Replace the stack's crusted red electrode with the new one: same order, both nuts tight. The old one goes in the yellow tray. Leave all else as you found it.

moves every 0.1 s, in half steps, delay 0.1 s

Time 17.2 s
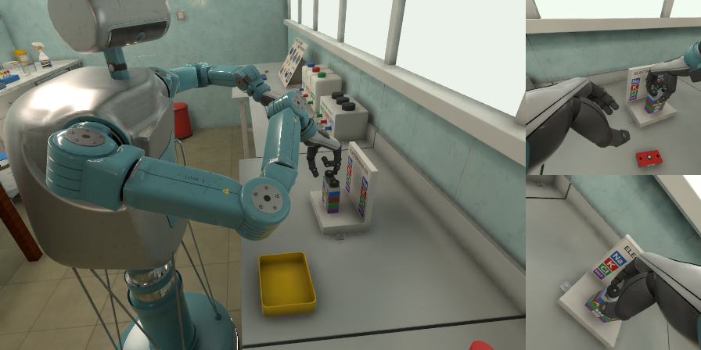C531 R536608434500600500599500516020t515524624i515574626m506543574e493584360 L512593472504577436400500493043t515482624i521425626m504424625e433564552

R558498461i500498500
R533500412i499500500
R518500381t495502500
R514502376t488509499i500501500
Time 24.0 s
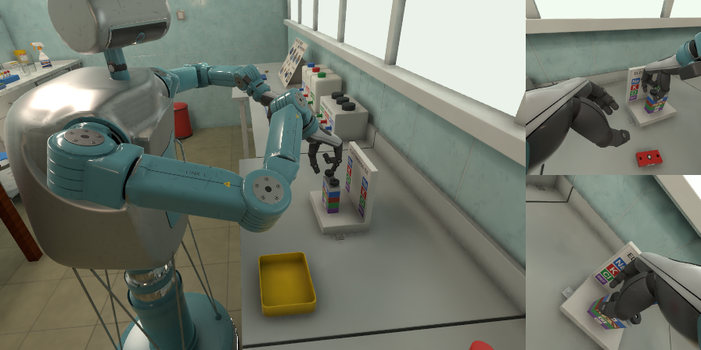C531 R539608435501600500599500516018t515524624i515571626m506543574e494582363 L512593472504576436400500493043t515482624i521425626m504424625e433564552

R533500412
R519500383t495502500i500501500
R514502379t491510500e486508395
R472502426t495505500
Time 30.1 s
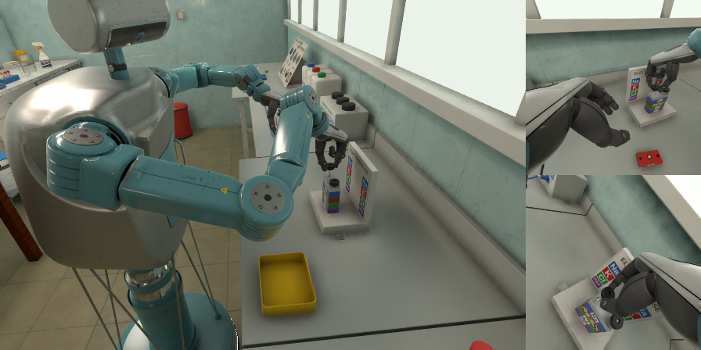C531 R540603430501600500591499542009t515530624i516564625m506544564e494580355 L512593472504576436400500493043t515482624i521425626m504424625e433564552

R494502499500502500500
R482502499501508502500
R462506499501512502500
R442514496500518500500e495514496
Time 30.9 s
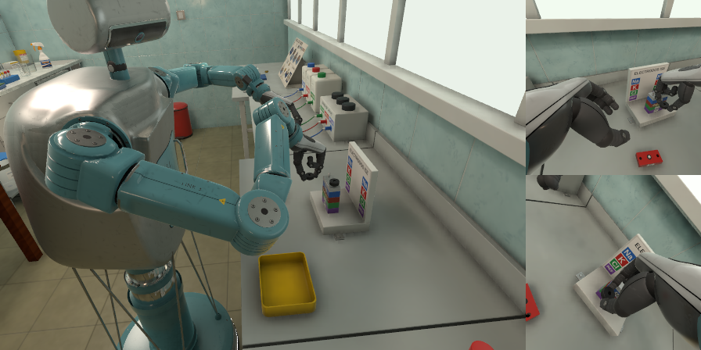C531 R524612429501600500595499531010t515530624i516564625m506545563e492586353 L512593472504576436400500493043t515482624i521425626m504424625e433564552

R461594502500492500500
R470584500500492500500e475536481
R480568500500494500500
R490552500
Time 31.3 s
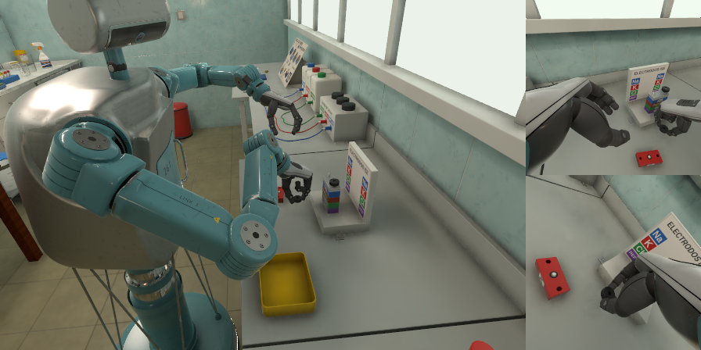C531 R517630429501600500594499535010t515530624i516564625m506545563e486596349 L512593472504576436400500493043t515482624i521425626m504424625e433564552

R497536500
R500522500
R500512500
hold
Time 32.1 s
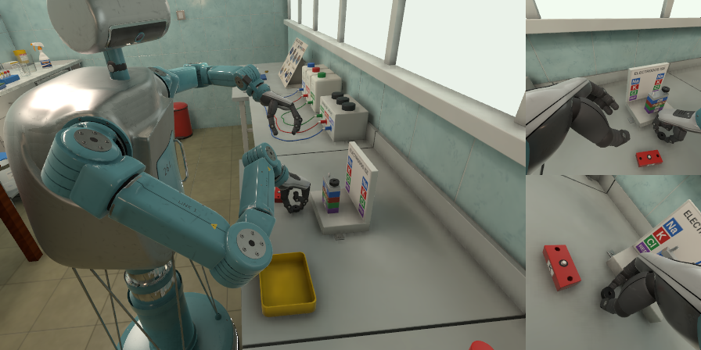C531 R516637430501600500593499536010t515530624i515564625m506545563e483600348 L512593472504576436400500493043t515482624i521425626m504424625e433564552

R500502500t500499500
R500494500t500498500i500502500
R500482497t500497500i500502500
R502460496500502500500t500495500i500504500m500500501
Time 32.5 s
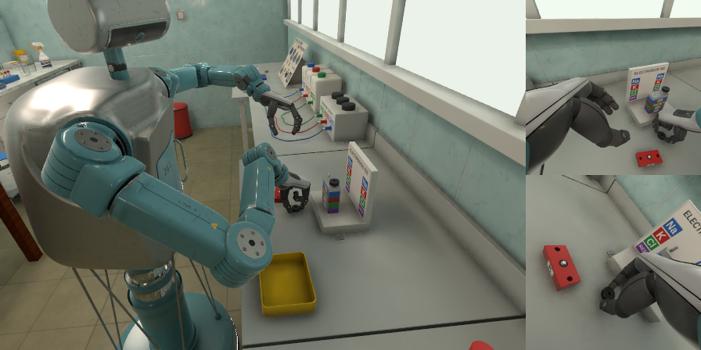C531 R516636430501600500593499536013t515528624i516567626m506545563e483600348 L512593472504576436400500493043t515482624i521425626m504424625e433564552

R507444492500504500500m500499505
R518428484500508500500m500499506
R527420472500512500500m500500506e525458493
R533412465500516500500m500500506
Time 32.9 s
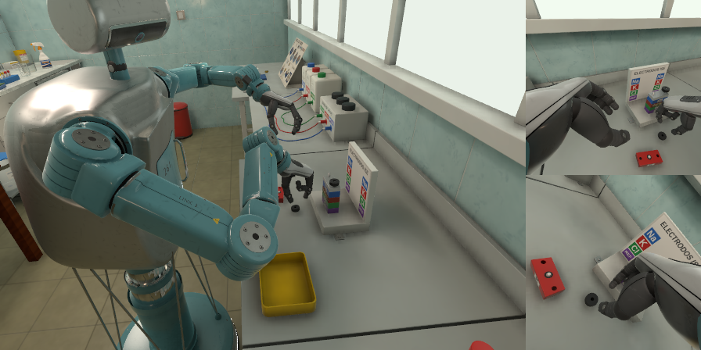C531 R519624427501600501595499532019t515523624i516570626m506544568e486596348 L512593472504576436400500493043t515482624i521425626m504424625e433564552

R538412461500516500500m500500505
R542418463498516501500m500499503
R547428466498516501500m500500502
R557452479500510500500
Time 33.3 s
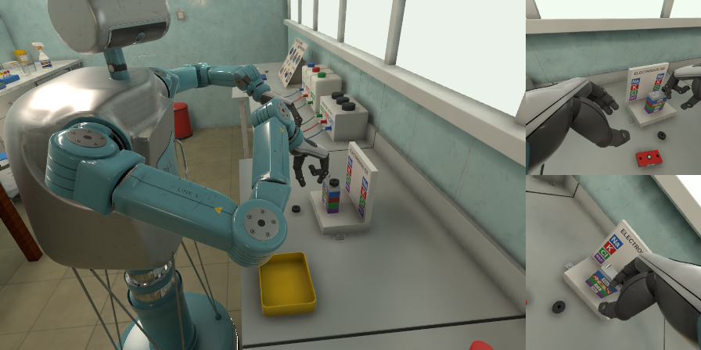C531 R527606419500600500598500521019t515523624i516571626m506543573e491586346 L512593472504576436400500493043t515482624i521425626m504424625e433564552

R564476492500506500500
R557498499
R541514501
R523526500
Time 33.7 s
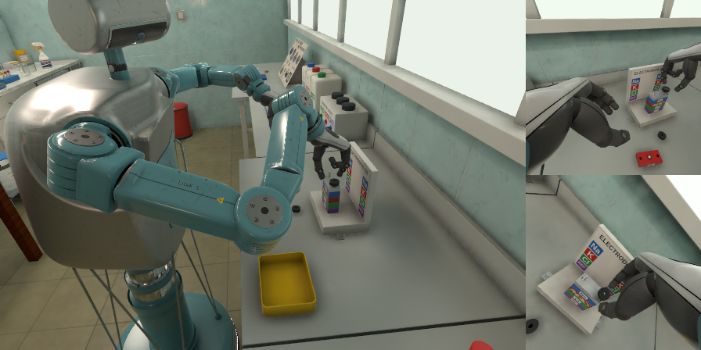C531 R539603417500600500599500517019t515523624i516571626m506543574e493581348 L512593472504576436400500493043t515482624i521425626m504424625e433564552

R510528500
R502524499
R500516500
hold
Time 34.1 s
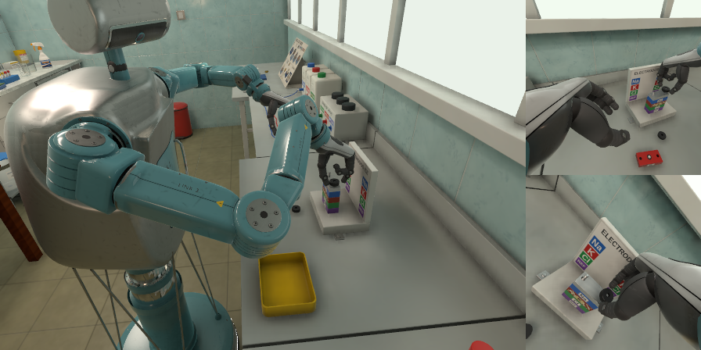C531 R541607417500600500599500517019t515523624i516571626m506543574e492583348 L512593472504576436400500493043t515482624i521425626m504424625e433564552

R500502500
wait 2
Rt501505500i500494500
hold
Rt500505500i499494500
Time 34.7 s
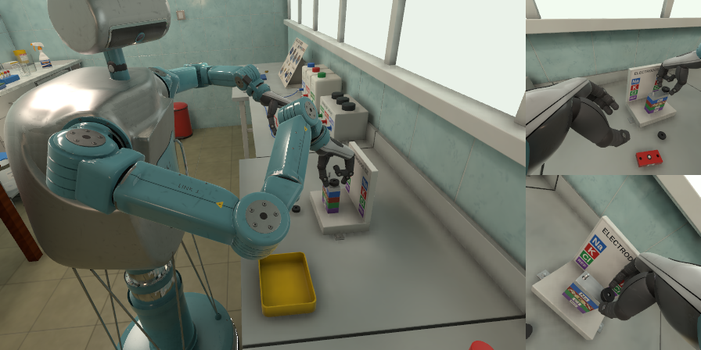C531 R541608417500600500599500517018t515524624i516570626m506543574e492584348 L512593472504576436400500493043t515482624i521425626m504424625e433564552

Rt500504500i500494500
Rt500504499i500495499
Rt501509498i502491497m500500497
R500498500500496500500t501513496i502487495
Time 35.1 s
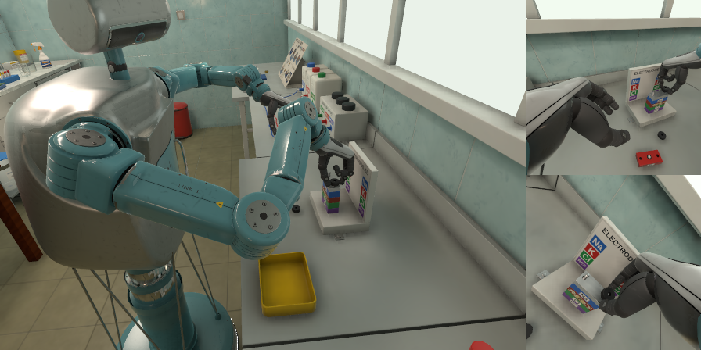C531 R541608417500600500599500517011t515528625i515564626m506544574e492584348 L512593472504576436400500493043t515482624i521425626m504424625e433564552

R500492500500488500500t501513496m500500497e502490489
R500488500500482500500t501515496i502486496m500500497
R500488500500480500500t501515496m500500497
R500488500500480500500t501516496m500500497
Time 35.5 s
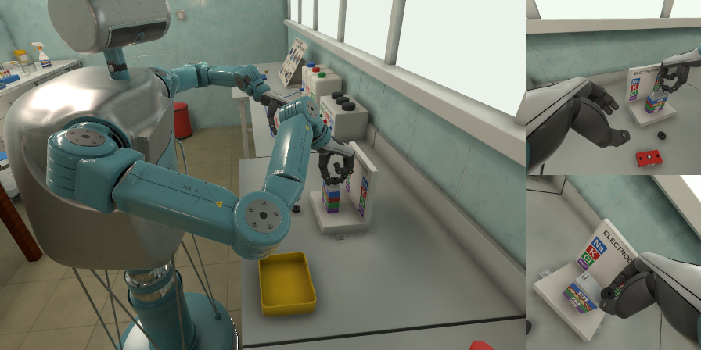C531 R541606417500600500597500524010t515529624i515563625m507544570e492582346 L512593472504576436400500493043t515482624i521425626m504424625e433564552

R500488500500482500500i502485495m500500497
R500488500502482499500i502484495m500500497
R500488500500484500500m500500497
R500492500500490500500
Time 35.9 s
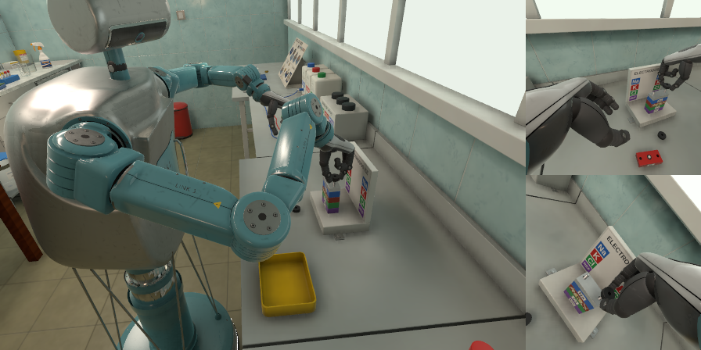C531 R541604417501600500593499537010t515529624i515563625m507544566e492581344 L512593472504576436400500493043t515482624i521425626m504424625e433564552

R500498500500496500500m500501498
hold
R500500500
hold
R494500499500502500500
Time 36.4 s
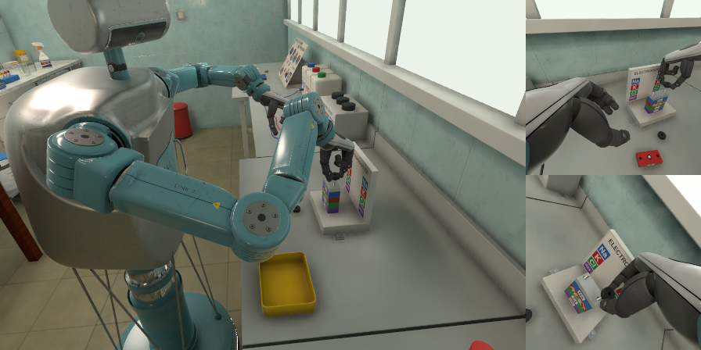C531 R541603417501600500591499541010t515529624i515563625m507545564e492581343 L512593472504576436400500493043t515482624i521425626m504424625e433564552

R480500497500506500500
R462504496500512500500
R444514495500518500500
R435532494498518501500
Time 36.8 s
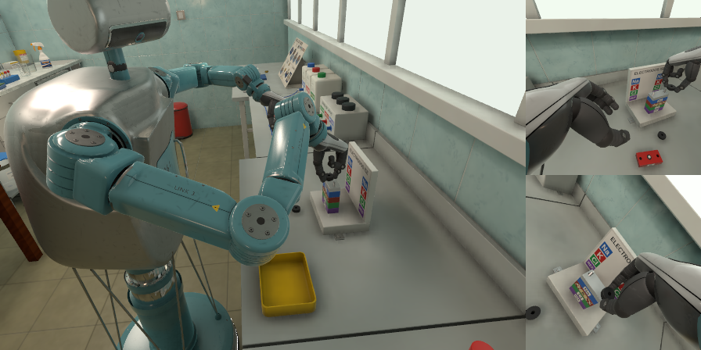C531 R535603417501600500593499536010t515529624i515563625m507545564e492582343 L512593472504576436400500493043t515482624i521425626m504424625e433564552

R438556494
R447578493500500503500e473542475 L502500496
R454594492501492502500e467544467 L507502490
R462594493500490500500e465542471 L517506477
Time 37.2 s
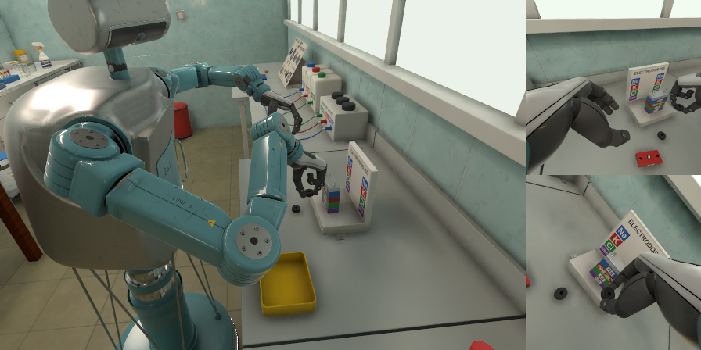C531 R523616415500600500595500531010t515529624i515563625m507545564e488589340 L512593471504576436400500493043t515482624i521425626m504424625e433565552

R470584497500492500500 L531510461
R480568497 L540514447
R490550497500498500500 L545516441
R497534500 L547516437
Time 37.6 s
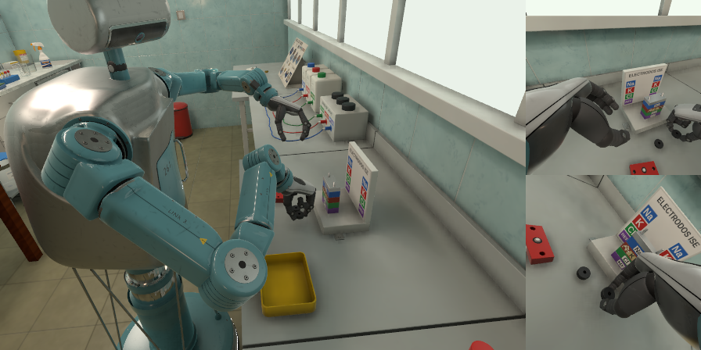C531 R517633415500600500594500535010t515529624i515563625m507545564e481597335 L519596463504576436400500493043t515482624i521425626m504424625e443569548

R500522500 L549516435
R500514500 L549516435
L549516435
R500500500 L548516438
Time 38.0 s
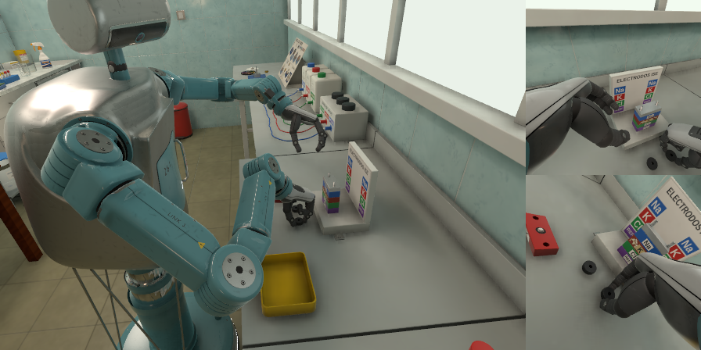C531 R517637415500600500593500536010t515529624i515563625m507545564e479600334 L529599449504576436400500493043t515482624i521425626m504424625e458576538

L545514441
L538512448
L528508464
L517506479
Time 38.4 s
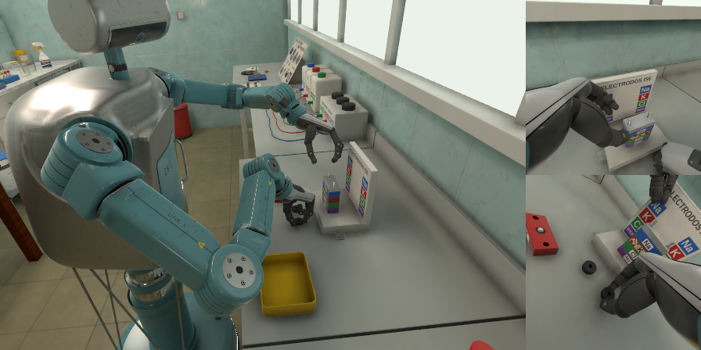C531 R517637415500600500593500536010t515529624i515563625m507545564e479600334 L538602437504576436400499494043t515482624i521425626m504424625e468580526

L508502491
hold
hold
hold
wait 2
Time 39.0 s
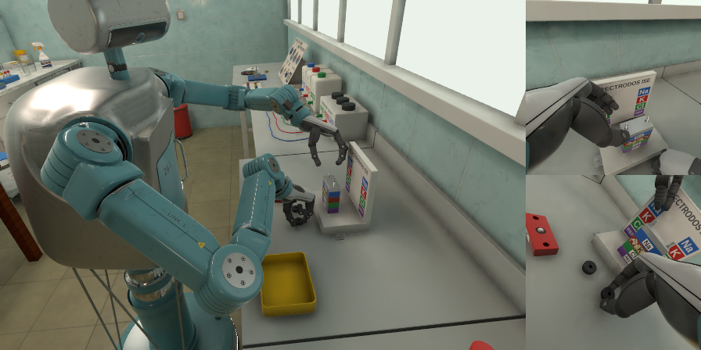C531 R517637415500600500593500536010t515529624i515563625m507545564e479600334 L539602436504576436400500493043t515482624i521425626m504424625e470581523

L498500501
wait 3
Rt501509498i501491498
Rt500501500i500499500 L500502500
Rt500499500i500501500 L500506497
R500498500t500499500i500501500 L501510492e504498495
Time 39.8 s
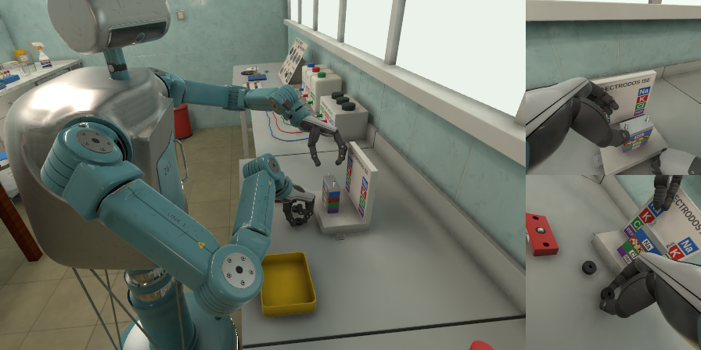C531 R517637415500600500593500536012t515528625i515564626m507545564e479600334 L539603436504576436400500493043t515482624i521425626m504424625e470581523

R500488500t500498500i500502500 L501518484
R499474498500498500500t500498500i500502500 L501526479
R494462492496490495500t500492499i500508499m500499503 L499532476
R491454484494482492500t500488500i500513500m500499505 L501532474
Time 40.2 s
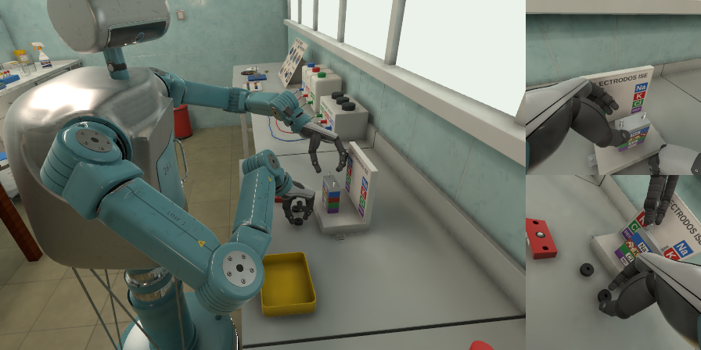C531 R517633414501600500593499537015t515525625i515566626m507545564e479599334 L539607432504576436400500493043t515482624i521425626m504424625e471582522

R486452478492476489500t500484500i500517500m500500506 L499530476
R485456476492474486500t500483500i500517500m500500506 L500526477
R487466480493476488500t500482500i500517500m500500505 L501522482
R491476484494482492500t500488500m499499504e503476475 L501520484
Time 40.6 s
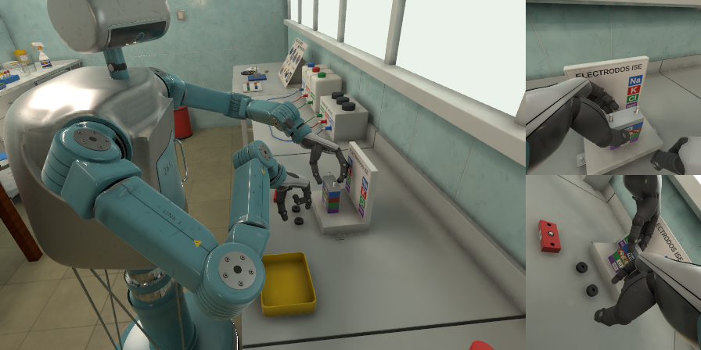C531 R514623409511599495584493554047t514504625i515589626m507544572e480592327 L539613427504577436400500493043t515482624i521425626m504424625e472587517

R496486491496490495500 L502514489
Rm500500501 L501510492
hold
hold
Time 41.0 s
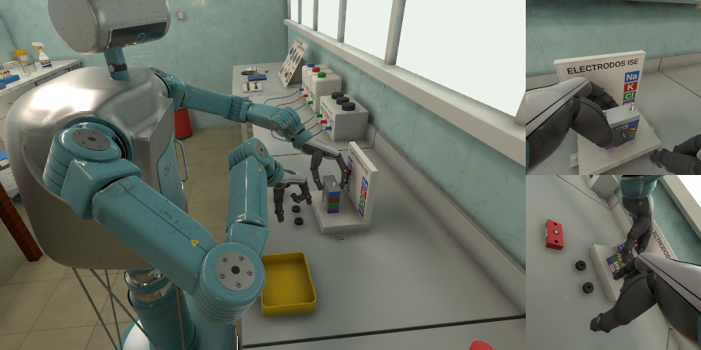C531 R514621408514599494581492558056t514498625i515595626m506543574e481590325 L540616425504576436400500493043t515482624i521425626m504424625e472588515

L500502500
hold
hold
R500498500499496498500 Lt500494500i500507500m500505500
R500496500496490495500 L500500497502500499500t500488500i500512500m500511500
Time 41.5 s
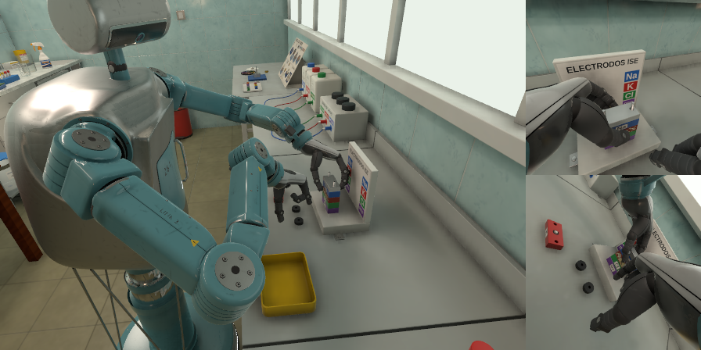C531 R514621408514599494581492558056t514498625i515595626m506543574e481590325 L540616425504576436400500493043t515482624i521425626m504424625e472589515

R500492500493480490500 Li500507499m500511500
R500488500492472486500 L500500497500498500500t500495500i500506499m500505500
R500486500489468483500 Lm500500499
R500486497489468483500 L500500500500500500500t501492498i500508499m500501499
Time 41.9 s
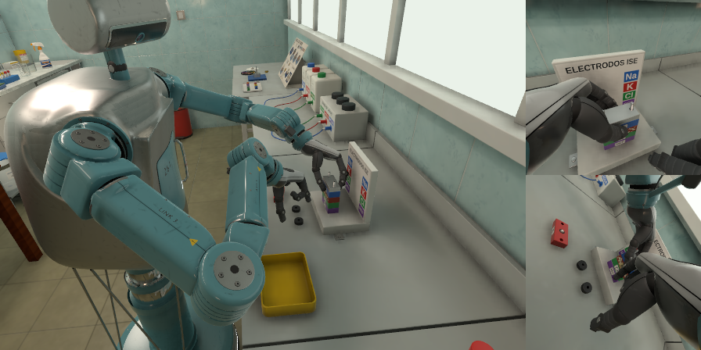C531 R514620408521597492572490568056t514498625i515595626m506543574e481588323 L540616425505577436400500493027t515475625i521433626m504433626e473589515

R500486497489468483500 Lt502485496i500511498m500504499
R500486497489466483500 L500498500t502484495i499512497m500505499
R502486499489466483500 L500490500t502483495i499513496m500506498
R502486499489466483500 L500478500
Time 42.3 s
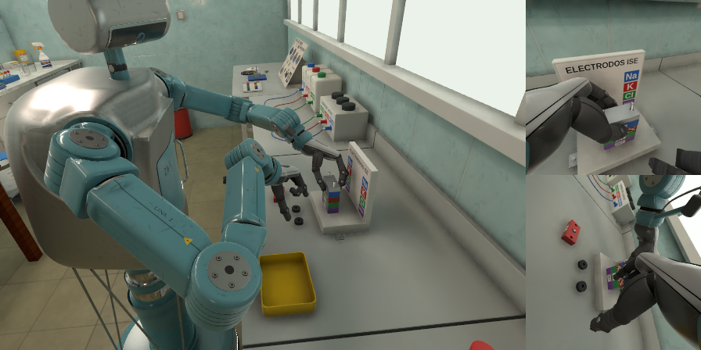C531 R514617408535593491553488584056t514498625i515595626m506543574e480585319 L540616425505577436400500493025t515473624i521434626m504433625e473589515

R500488497489466483500 L500462500
R500488497489466483500 L498448501e514468505
R504486502489468483500 L498440501
R510488507491470484500 L498440507
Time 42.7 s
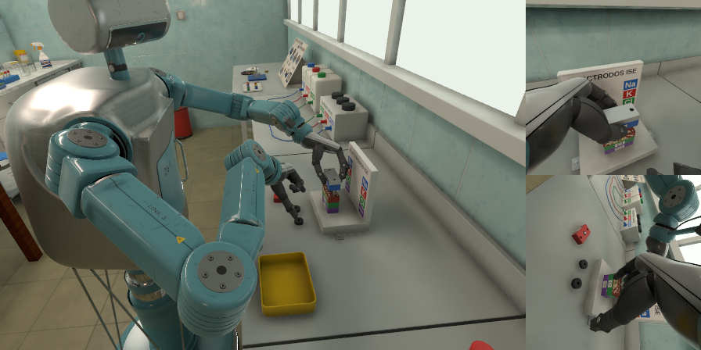C531 R515614407549587494529490595056t514498625i515595626m506543574e479581315 L540609425505577436400500493025t515473624i521434626m504433625e474585515

R522492519490474487500 L495450526
R531494531492476489500e523480523 L489466548
R539496545493480490500e531482534 L485484576
R546498548494482489500 L480496596
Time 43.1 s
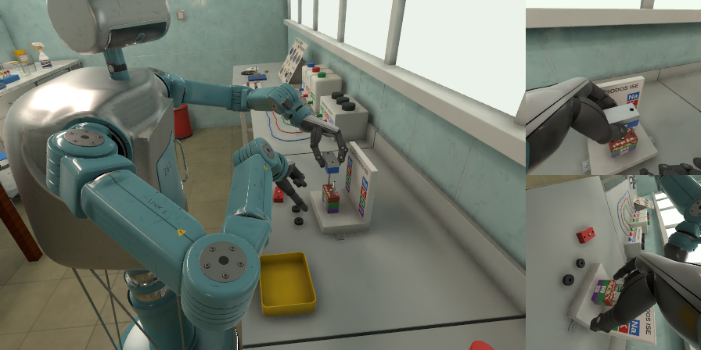C531 R520611411558581499508495600056t514498625i515595626m506543574e481577317 L539599430505577436400500492025t515474624i521434626m504433625e474580520

R548504546496484491500 L477502605
R547510542497486492500 L477502608
R545522529496490495500 L477502608
R542532519498494497500 L478502607e426470561
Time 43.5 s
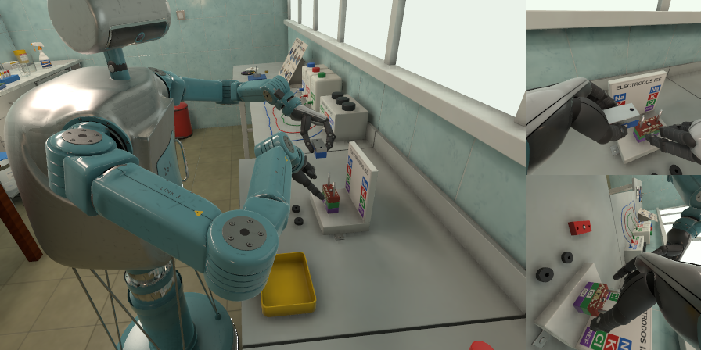C531 R530612421563578503496499600056t514498625i515595626m506543574e487575325 L534598451505577436400500492025t515474624i521434626m504433625e461577535

R536534508 L479502601e427468553
R528532504 L479502594e434470542
R518522501 L484502572
R511514502 L492502549
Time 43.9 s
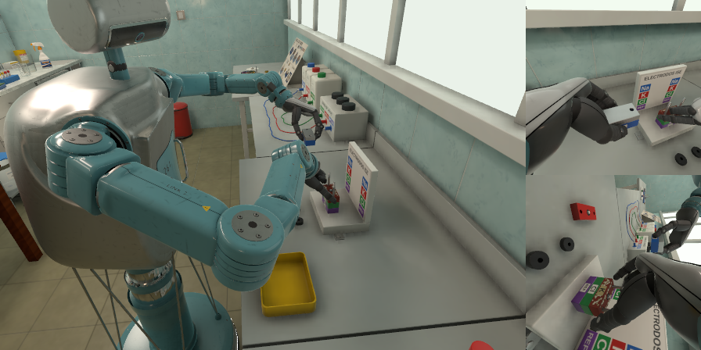C531 R538619423564577504493500600056t514498625i515595626m506543574e489577329 L529599472505577436400501493025t515474624i521434626m504433625e445571547

L495500524
R502502499
hold
hold
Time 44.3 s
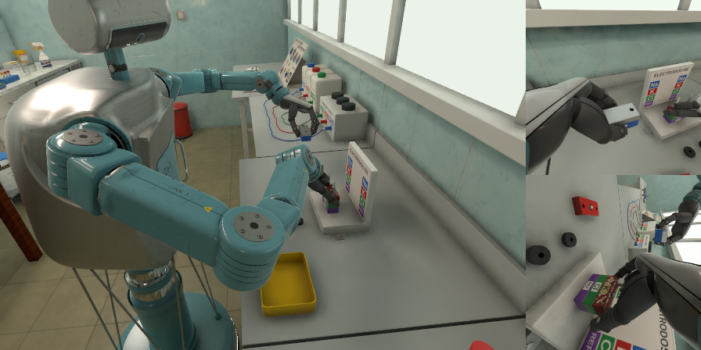C531 R539620424564577504493500600056t514498625i515595626m506543574e489578330 L528599479505577436400500493025t515474624i521434626m504433625e441569549

hold
L500500500
Rt501502500i500499500
Rt501508500i500494500
Rt500511500i500490500
Rt500511500i500491500
Rt499500500i500502500
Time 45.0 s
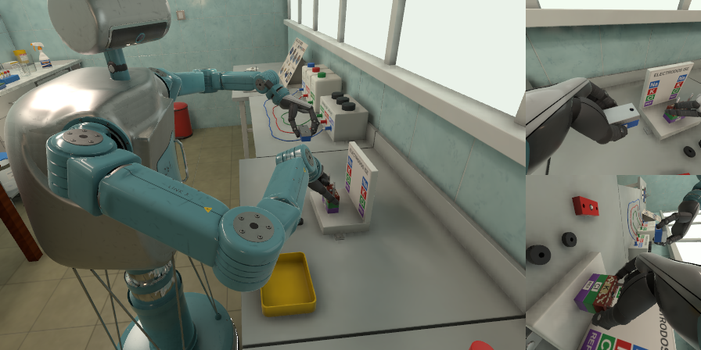C531 R539620424564577504493500600044t515506625i515587626m506543574e489578330 L528599479505577436400500493025t515474624i521434626m504433625e441569549

Rt500504500i500497500m500500499
Rt501511500i501489500m500500497
Rt501518499i501482499
R500498500m500500497
R500490500t501518498i501483498m500500497
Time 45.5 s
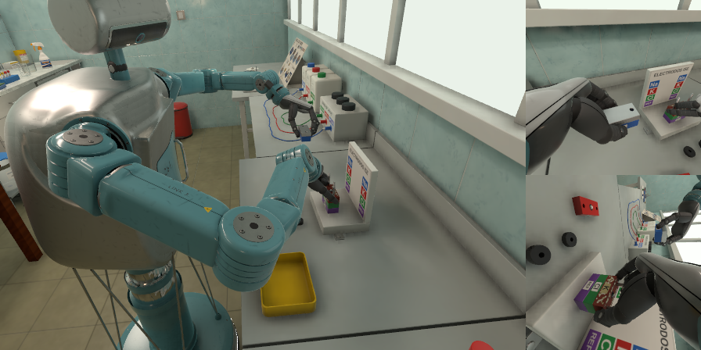C531 R539620424564577504493500600040t515509625i515585626m506544572e489578330 L528599479505577436400500493025t515474624i521434626m504433625e441569549

R500478500m500500497
R500462500t501518498i502482498m500500497
R500448500m500500497
R500438500
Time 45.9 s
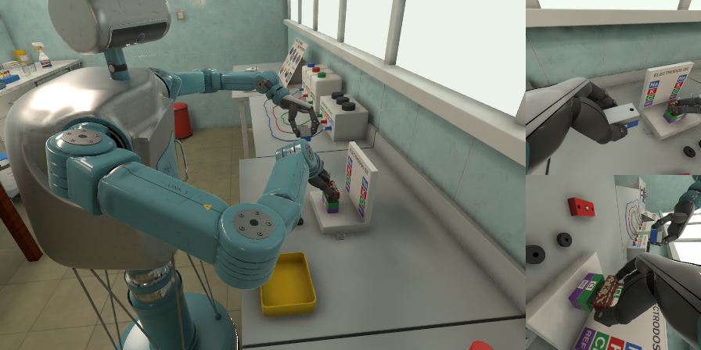C531 R539616424564577504493500600040t515510625i515585625m506544568e489576330 L528599479505577436400500493025t515474624i521434626m504433625e441569549

R499434498m500500497
R497438490
R496448475
R492464446m500501498
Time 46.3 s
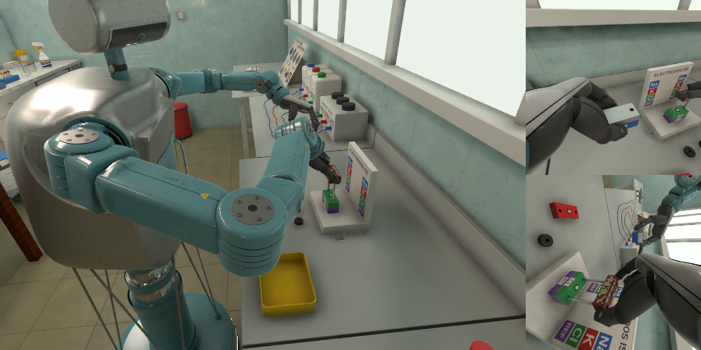C531 R539603423564577504493500600040t515510625i516585626m507544565e491569329 L528599479505577436400500493025t515474624i521434626m504433625e441569549

R488480418e463478428 Lt501484496
R478498401
R469512396
R455526401
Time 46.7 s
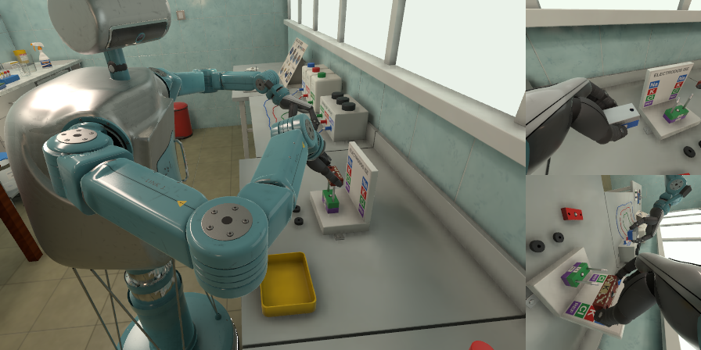C531 R536598408564577504493500600040t515510625i516585626m507545563e483565315 L528599479505577436400500493025t514474624i521434626m504433625e441569549

R445536411
R448536432
R458530449
R466526458
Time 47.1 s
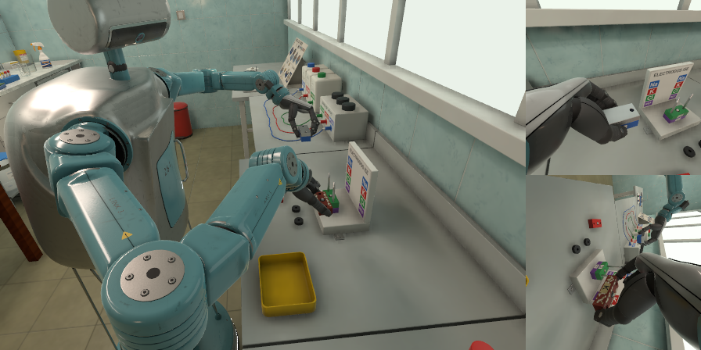C531 R526605389564577504493500600040t515510625i516585626m507545563e467566299 L528599479505577436400500493025t514474624i521434626m504433625e441569549

R467524460
R464524459
R464524459
R466524458
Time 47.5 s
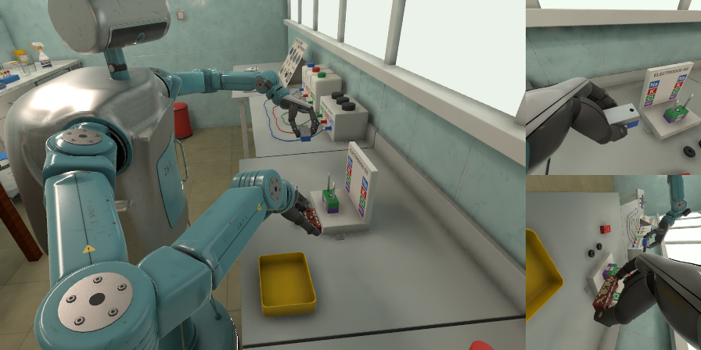C531 R518610381564577504493500600040t515510625i516585626m507545563e457565292 L528599479505577436400500493025t514474624i521434626m504433625e441569549

R465526457
R454534447
R446538436
R453532445
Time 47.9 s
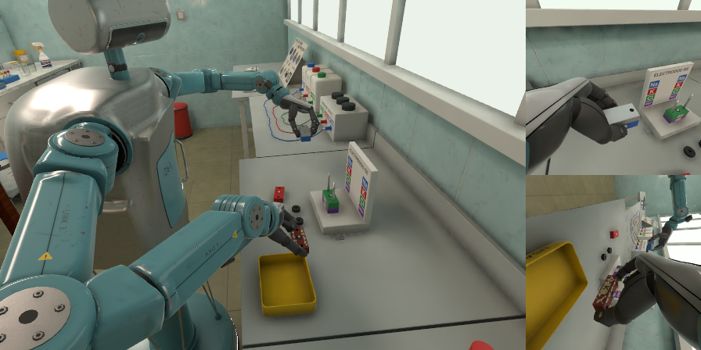C531 R510616371564577504494500600040t515510625i516585626m507545563e444562287 L528599479505577436400500493025t514474624i521434626m504433625e441569549

R468522461
R485512481
hold
R500500500
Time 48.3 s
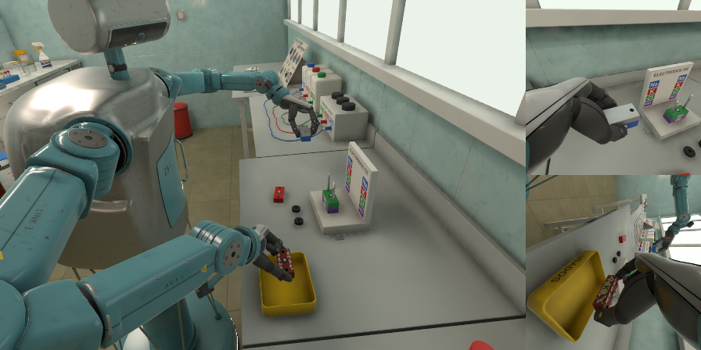C531 R503621362564577504493500600040t515510625i516585626m507545563e433558284 L528599479505577436400500493025t514474624i521434626m504433625e441569549

hold
hold
hold
R500514500
R497532500
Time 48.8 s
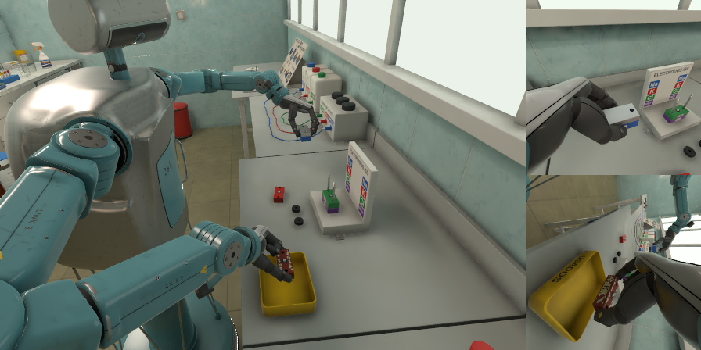C531 R503621362564577504493500600040t515510625i516585626m507545563e433558284 L528599479505577436400500493025t514474624i521434626m504433625e441569549

R496546498 Lt503483496
R499554498
R500550500
R500540500
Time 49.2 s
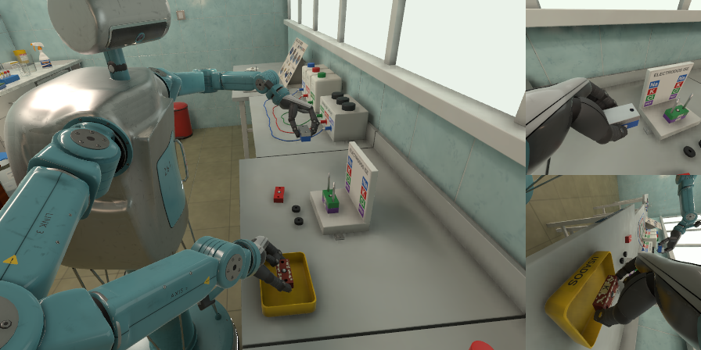C531 R503631362564577504493500600040t515510625i516585626m507545563e437562285 L528599479505577436400500493025t515474625i521434626m504433625e441569549

R499524498
R497514500
R500506500
hold
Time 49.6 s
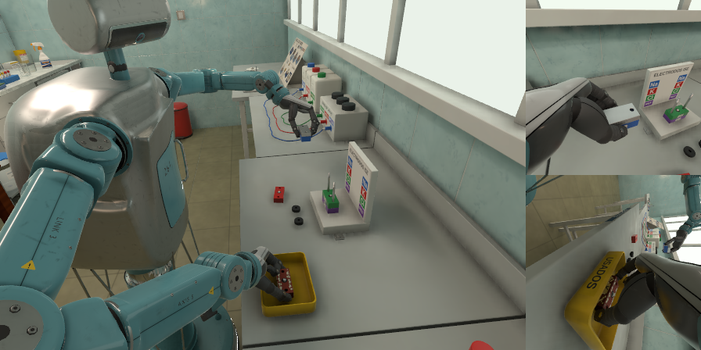C531 R503635362564577504493500600040t515510625i516585626m507545563e438563285 L528599479505577436400500493025t515474625i521434626m504433625e441569549

R500500500
Rt502518498i500483499
hold
Rt501509500i500491500
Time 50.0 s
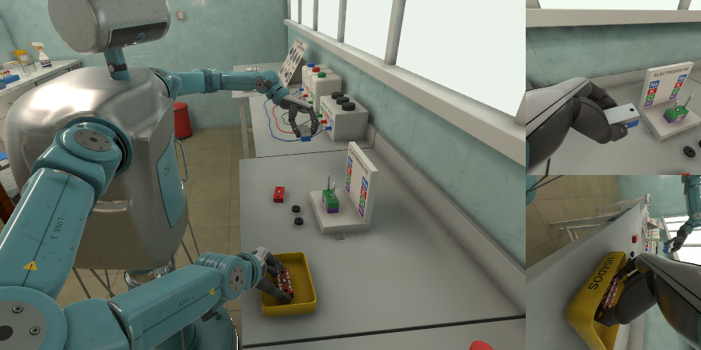C531 R503636362564577504493500600040t515510625i516585626m507545563e438563285 L528599479505577436400500493025t515474625i521434626m504433625e441569549

Rt499500500i501500500
Rt499499500i501500500
Rt499498500i501501500
R500494500i500501500
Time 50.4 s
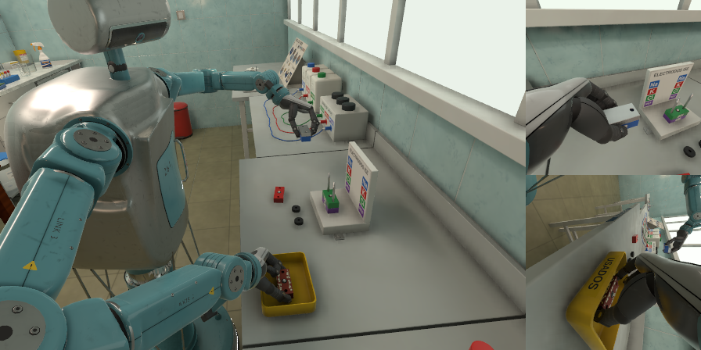C531 R503636362564577504493500600042t516509625i516587626m507545563e438563285 L528599479505577436400500493025t515474625i521434626m504433625e441569549

R500484500t500497500i500502500
R501468502t500495500i500504500m500499504
R501450504m500498507
R505444516m500498508
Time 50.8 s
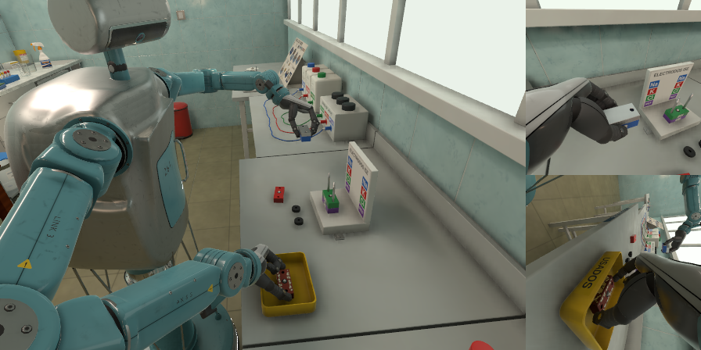C531 R503631362564577504493500600048t515504625i516590626m507544565e436561285 L528599479505577436400500493025t515474625i521434626m504433625e441569549

R512452539500502500500i499501500m500500506
R520466565500504500500m500501505
R529480591500506500500e593538530
R534488607500506500500e613552550
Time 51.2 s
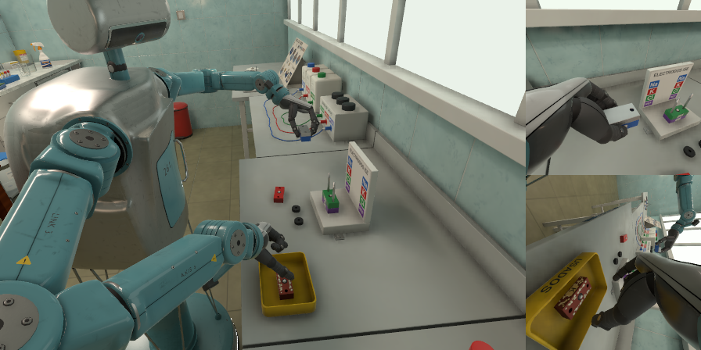C531 R505623369564577503495500600050t515503625i515592626m507543572e441563286 L528599479505577436400500493025t515474625i521434626m504433625e441569549

R536492613502508499500e616558567
R533494613502508499500
R530494613500508500500
R519494608500506500500
